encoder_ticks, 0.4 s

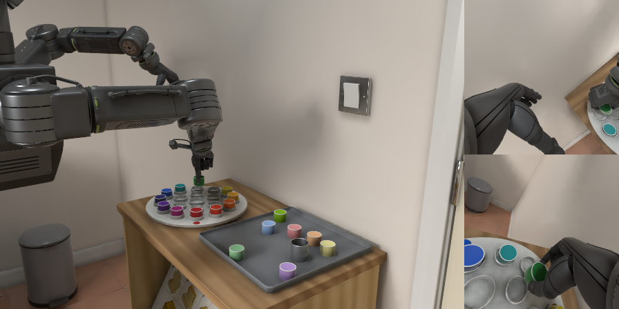R joints 90 7 -114 73 87 -31 16, 567 100 65, 0 0 -100, 56 83 -1, 18, tips 13 17 104, 13 59 105, 5 38 53, -8 36 47, -18 35 43. L joints 129 54 -116 112 81 -67 60, 536 217 303, 0 0 -100, -100 0 0, 81, tips 13 10 103, 18 -89 104, 3 -90 105, -11 -90 102, -24 -88 86. Torso joints 743. Base. Camera -52 -960 481, 55 79 -27, 82 -58 -1
3073,2124,754,2876,3041,1692,2228,18,13,17,104,13,59,105,5,38,53,-8,36,47,-18,35,43,3514,2660,728,3320,2973,1287,2725,81,13,10,103,18,-89,104,3,-90,105,-11,-90,102,-24,-88,86,743,0,0,2048

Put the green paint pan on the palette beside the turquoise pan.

3031,2057,769,2775,3050,1691,2198,3,14,30,101,15,47,102,5,38,53,-9,36,47,-18,34,43,3514,2660,728,3320,2974,1287,2726,81,13,10,103,18,-89,104,3,-90,105,-11,-90,102,-24,-88,86,743,0,0,2048
